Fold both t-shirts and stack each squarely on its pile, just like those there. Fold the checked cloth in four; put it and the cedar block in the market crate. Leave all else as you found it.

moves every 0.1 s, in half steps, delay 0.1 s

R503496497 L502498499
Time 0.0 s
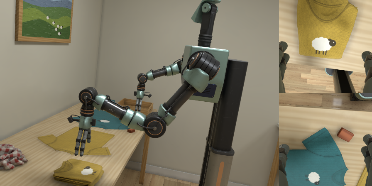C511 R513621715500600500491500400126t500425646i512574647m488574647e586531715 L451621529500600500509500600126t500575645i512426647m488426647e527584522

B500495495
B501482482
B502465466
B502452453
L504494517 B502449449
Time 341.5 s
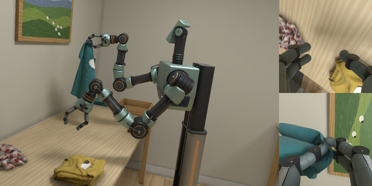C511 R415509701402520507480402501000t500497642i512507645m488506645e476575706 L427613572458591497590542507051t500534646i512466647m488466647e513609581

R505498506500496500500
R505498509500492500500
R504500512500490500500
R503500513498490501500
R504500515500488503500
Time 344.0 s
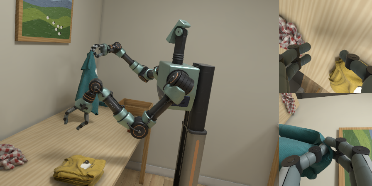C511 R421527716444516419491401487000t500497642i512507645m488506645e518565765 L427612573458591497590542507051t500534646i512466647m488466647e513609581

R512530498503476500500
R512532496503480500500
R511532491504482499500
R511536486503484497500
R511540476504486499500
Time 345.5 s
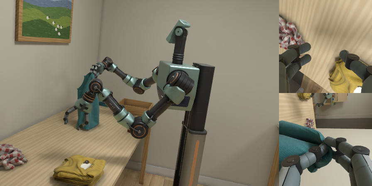C511 R428564691474527407493404474000t500497642i512506645m488506645e513587751 L427612573458591497590542507051t500534646i512466647m488466647e513609581

R511552447507498499500
R509550451506498498500
R511550453507496497500
R511550453509496498500
R509550451509496498500
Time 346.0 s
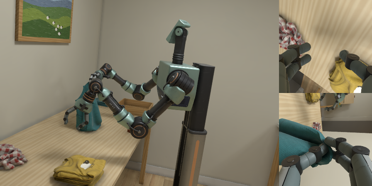C511 R430577679476533409491406468000t500497642i512506645m488506645e513596743 L427612573458591497590542507051t500534646i512466647m488466647e513609581

R508548452507498499500
R508548452507498499500
R509550451507496499500
R509548451507496499500
R506550451506496498500
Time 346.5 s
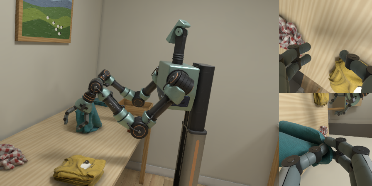C511 R432592666480539410492408462000t500497642i512506645m488506645e513607727 L427612573458591497590542507051t500534646i512466647m488466647e513609581

R508550450504496499500
R508550452504496499500
R509550454504496499500
R508548452
R509550451503496500500
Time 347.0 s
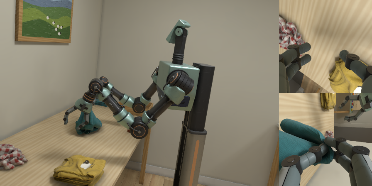C511 R433606653483543411492410458000t500497642i512506645m488506645e515614712 L427613572458591497590542507051t500534646i512466647m488466647e513609581

R508548452
R508550452
R508552452500498500500
R509548454
R509546454500498500500
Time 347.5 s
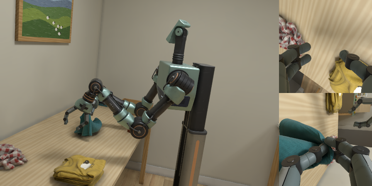C511 R434619641486543411493410457000t500497642i512506645m488507645e519618698 L427613572458591497590542507051t500534646i512466647m488466647e513609581

R509546457500498500500
R507544461498498501500
R507540461498498501500
R507536464
R508536465498498501500
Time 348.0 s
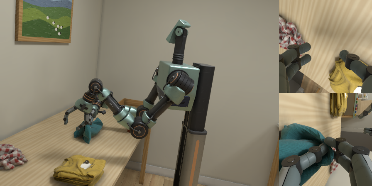C511 R436631630487542410494409458000t500497642i512506645m488507645e522619688 L427613572458591497590542507051t500534646i512466647m488466647e513609581

R506534469
R506530472
R505524475499500498500
R505524478
R505520478498498501500
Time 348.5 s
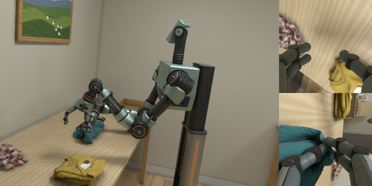C511 R437639622488541410494409459000t500497642i512506645m488507645e523619683 L427613572458591497590542507051t500534646i512466647m488466647e513609581

R505518481
R503514485
R504514486
R503510487
R504508492
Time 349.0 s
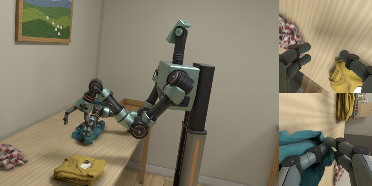C511 R437644618488541409495409460000t500497642i512506645m488507645e523619680 L427613572458591497590542507051t500534646i512466647m488466647e513609581

R502502496500500500500
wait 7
Rt500517490i500484492
Rt500511495i500489495m500489495
Rt500498501i500499499m500498499
Rt500491503i500504501m500504501
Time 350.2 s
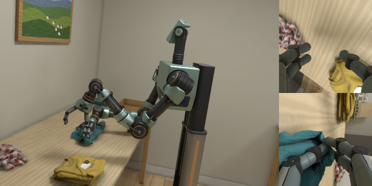C511 R437645617488541409495409460000t500497642i512507645m488507646e523619680 L427613572458591497590542507051t500534646i512466647m488466647e513609581

Rt500487503i500507501m500507500
R501496502t500487503i500507501m500507500
Ri500506501m500506501
R503494503i500504500
R503494503t500496500i500505500m500505500
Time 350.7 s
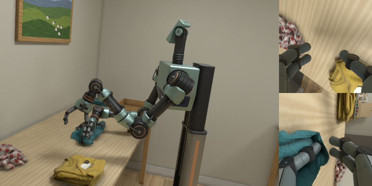C511 R437645617488541409495409460016t500482646i512515647m488515647e523619680 L427613572458591497590542507051t500534646i512466647m488466647e513609581

R503494503
R501492502t500497500i500504500m500504500
R503490503t500497500i500504500m500504500
R504486505t500496500i500505500m500505500
R505482509500502500500
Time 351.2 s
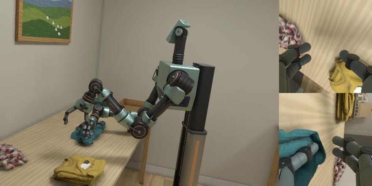C511 R437643618488541409495409460025t500478646i512521647m488520647e523619680 L427613572458591497590542507051t500534646i512466647m488466647e513609581

R504474512500504500500t500496500i500504500m500504500
R505470516501506502500i500502500
R505464519503508500500t500497500i500503500m500503500
R505464522504508499500
R505464525506510498500t500497500i500503500m500503500
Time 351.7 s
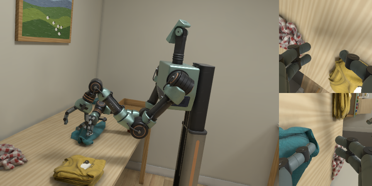C511 R438635622483543411493410458036t500473646i512526647m488526647e527620682 L427613572458591497590542507051t500534646i512466647m488466647e513609581

R505470525507512497500
R506472526511514494500
R503476529513514494500
R499478534516516492500i500501500m500501500
R496482539518518490500
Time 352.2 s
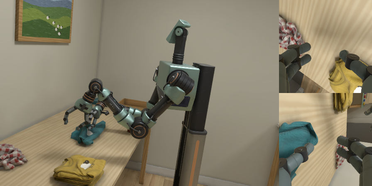C511 R439629629476551418484414451040t500471646i512528647m488528647e529621683 L427613572458591497590542507051t500534646i512466647m488466647e513609581

R494482543520520489500t500499500
R491482549521522488500
R489484550521522485500i500501500m500501500
R488484551523524484500
R485484551523524484500
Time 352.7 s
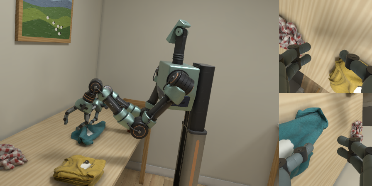C511 R436626643468570436462429441042t500470646i512529647m488529647e525620685 L427613572458591497590542507051t500534646i512466647m488466647e513609581

R484486549523526484500
R485486545520526484500t500499500
R484486541517528483500
R485488535516528485500
R486488530514530486500
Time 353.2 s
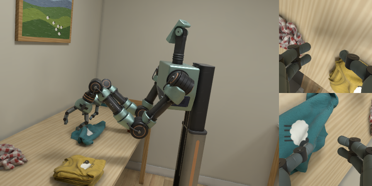C511 R431623655467584457438446443043t500469646i512529647m488529647e517617684 L427613572458591497590542507051t500534646i512466647m488466647e513609581

R487488526511530486500
R486488521509530485500
R486490521506530488500
R488490520504530489500
R488490520502530490500
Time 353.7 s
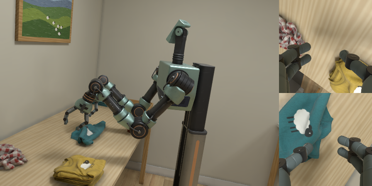C511 R428621660468590470421457457043t500469646i512529647m488529647e512614682 L427613572458591497590542507051t500534646i512466647m488466647e513609581

R487492516501530492500
R489492514501528492500
R490494510499524493500
R492494509501522494500
R492494506501520494500
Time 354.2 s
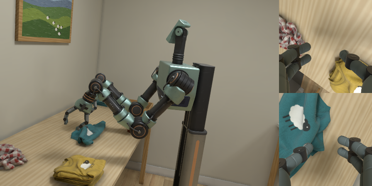C511 R424620664469592478409464478043t500469646i512529647m488529647e508612681 L427613572458591497590542507051t500534646i512466647m488466647e513609581

R494494505501516494500
R494494502499514496500
R497496503500512497500
R498496501500510497500
R498498501500506497500
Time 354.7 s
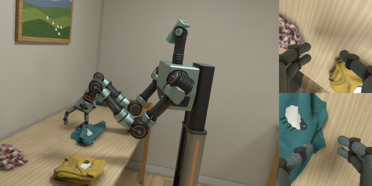C511 R422619666470594483406468491043t500469646i512529647m488529647e505610680 L427613572458591497590542507051t500534646i512466647m488466647e513609581

hold
hold
Li500501500m500501500
R497500497500502500500 L500502500502496499500
R491502492500504497500t500501500 L498506501503492497500
R484506487499506496500 L494512502505486493500
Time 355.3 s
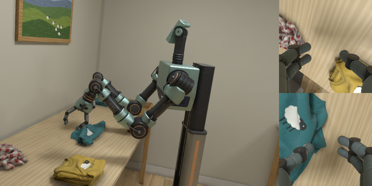C511 R422619666471594483405469492043t500469646i512529647m488529647e504609680 L427613572458591497590542508050t500534646i512467647m488467647e513609581

R478512482498506494500t500502500i500499500m500499500 L490518503508480491500i500501500m500501500
R474516477497508493500t500501500 L489522506508476488500
R471516474498510491500t500501500 L489526506510472487500t500499500
R473518470498510491500i500499500m500499500 L491526508511470486500
R476520468497510490500t500502500 L492528509511468486500t500499500i500501500m500501500
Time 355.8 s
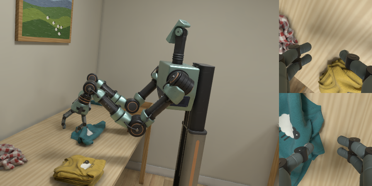C511 R415623660477596484403476500041t500471646i512529647m488529647e498603676 L424619574469595496590531530049t500534646i512467647m488467647e509606581

R479520465497510490500t500501500i500499500m500499500 L493528513510470487500
R479518465500510490500 L494526518510470487500t500498500
R483518463500510490500t500501500i500498500m500498500 L493526523509470485500t500499500
R486518460500508490500i500499500m500499500 L495526525506470485500t500499500i500501500m500501500
R489520458498508491500t500505499i500497500m500497500 L498528530506470485500
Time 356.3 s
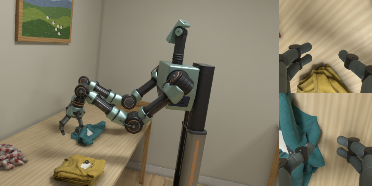C511 R409628652484598484401485508039t500472646i512527647m488528647e493598673 L422626577481598497582517554047t500532646i512468647m488468647e505603583

R493518457500508490500t500502500i500498500m500498500 L501526533506468485500i500501500m500501500
R499518454500508490500t500504499i500497499m500497499 L505524537505468483500
R502516452502506490500t500501500i500499500m500499500 L504522540503470485500
R503516456501506492500t500499500 L506520542501474486500
R504512461501504492500t500499500 L506516539503478487500t500499500i500501500m500501500
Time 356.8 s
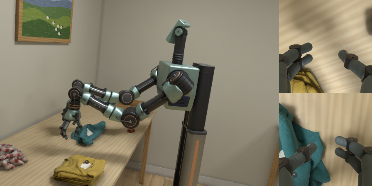C511 R407634639493599486401496515032t500476645i512524646m488525646e487588667 L422634587498600498564503577046t500532646i512469647m488469647e500597588

R506510472501504494500 L507510531502482490500
R506504479500502497500 L506506521501488494500
R507500489 L504502512500494497500
hold
hold
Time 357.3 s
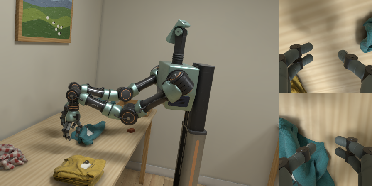C511 R408636633497599486402499518033t500475645i512525647m488525647e486584665 L423637593505600499554498584045t500531646i512470647m488470647e499595590

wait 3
R503498503
hold
hold
R503498500
hold
R503498500 B500499501
B499493505
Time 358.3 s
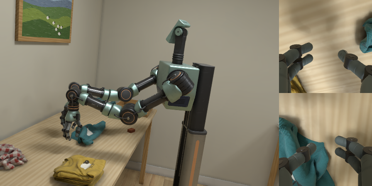C511 R408637633497599486402499517033t500475645i512525647m488525647e486585665 L423637593505600499554498584045t500531646i512470647m488470647e499595590

B497481512
B494466521
B492454528
B492445534
B491439537
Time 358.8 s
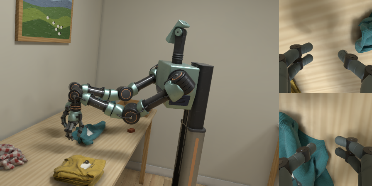C511 R409637637498599486401499511033t500475645i512525647m488525647e485585677 L427637598504600500549498587045t500531646i512470647m488470647e504595603

B491437539
B491437540
B492442537
B493450531
B494461525
